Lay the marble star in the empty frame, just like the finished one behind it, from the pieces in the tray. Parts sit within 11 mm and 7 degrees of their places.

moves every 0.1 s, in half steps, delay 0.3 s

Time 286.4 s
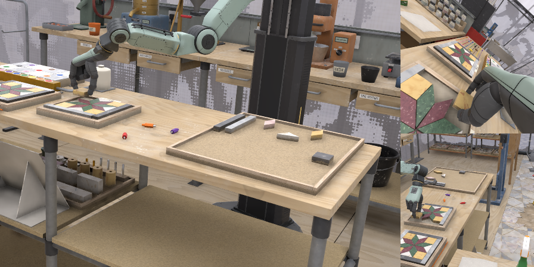C518 R403619722496600502411496545028t519524648i519588650m508554576r487552567e507571755

R500516497
R499508498
R499504498
R499502498
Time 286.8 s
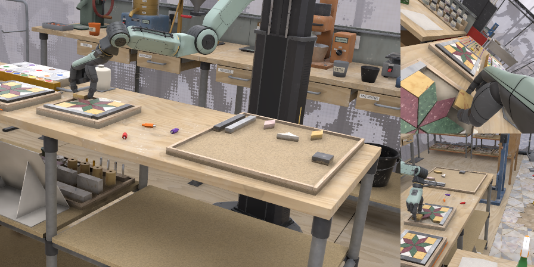C518 R403623721496600502410496544028t519524648i519588650m508554576r487552567e508571755

hold
hold
Rt501515497i503484497
Rt500505499i501494499
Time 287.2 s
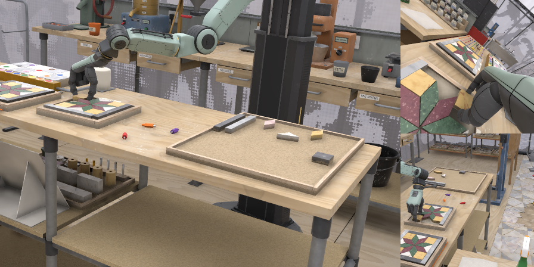C518 R403624721496600502410496544028t519524648i519588650m508554576r487552567e507571755

Rt500499500i500501500
hold
hold
Rt500499500i500501500
R500500500t500497500i500503500
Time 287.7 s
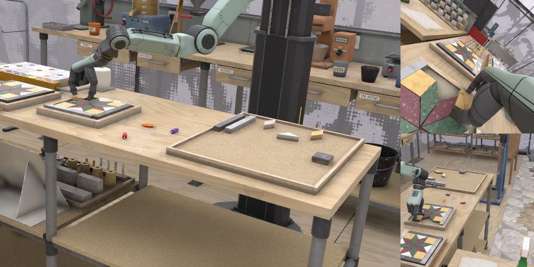C518 R402624721496600502410496544030t519523648i520589650m508554576r487552567e507571755

Rt500496500i500504500
Rt500497500i500503500m500499502r500499502
Rt500499500i500501500m500499507r500497507
Rr500497508
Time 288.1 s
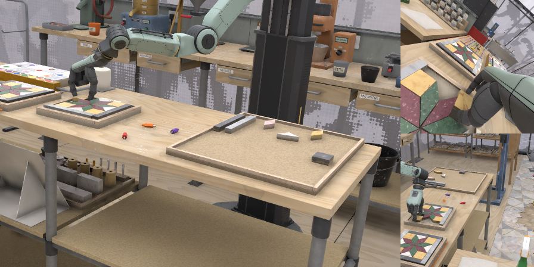C518 R402624721496600502410496544033t519521649i519591650m508554576r487552567e507571755

R498496501497500492500m500500507r500498508
R497494502492500483500m500500507r500499506
R497494502490500480500
R500494503491500479500m500500504r500500502
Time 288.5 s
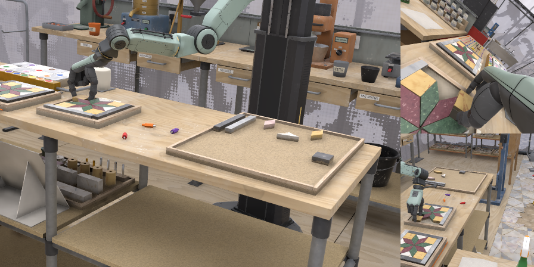C518 R402624721496600502410496544036t519519649i519594650m508553581r487549573e507571755

R504494499492500483500i500499500
R513498495493500488500
R518500491495500491500
R518504491497500492500
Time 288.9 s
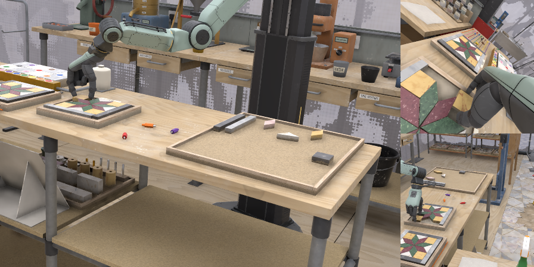C518 R402623721508600496411509544036t519519649i519594650m508553588r487548579e501566755

R517504492498500494500
R512502493
R506500495i500498500
R503498498
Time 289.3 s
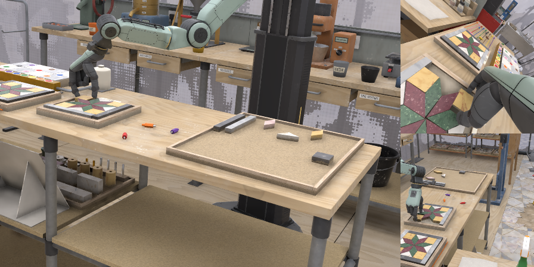C518 R405622719517598492412518543036t519519649i519594650m508553589r487549579e501565755

R502492499501500502500i501498500
R500484500503500508500
R500480500505500513500
R504482499509500518500i499501500
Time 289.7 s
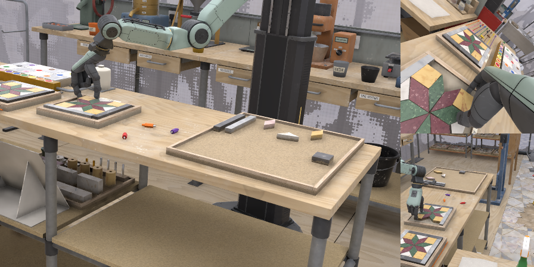C518 R408623718518598491412520543036t519519649i519593650m508553589r487549579e501566755

R504484499510500520500i499501500
R503484498509500518500r500500501
R502488499508500514500
R502492499506500511500
